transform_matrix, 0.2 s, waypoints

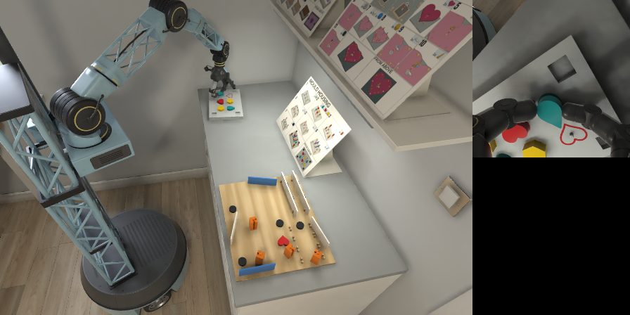R 807 272 33, -7 -4 -100, 92 38 -9, 29, tips 0 -30 158, 30 116 164, 0 22 160, -30 117 163. Camera 50 -967 966, 41 57 -71, 82 -57 1
matrix: -0.382 0.921 -0.074 0.807 0.924 0.379 -0.045 0.272 -0.013 -0.086 -0.996 0.033; gripper: 0.029; thumb: 0.000 -0.030 0.158; index: 0.030 0.116 0.164; middle: 0.000 0.022 0.160; ring: -0.030 0.117 0.163

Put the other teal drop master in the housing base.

matrix: -0.383 0.921 -0.076 0.806 0.924 0.381 -0.038 0.272 -0.006 -0.085 -0.996 0.031; gripper: 0.026; thumb: 0.000 -0.028 0.158; middle: 0.000 0.021 0.159; ring: -0.030 0.117 0.164
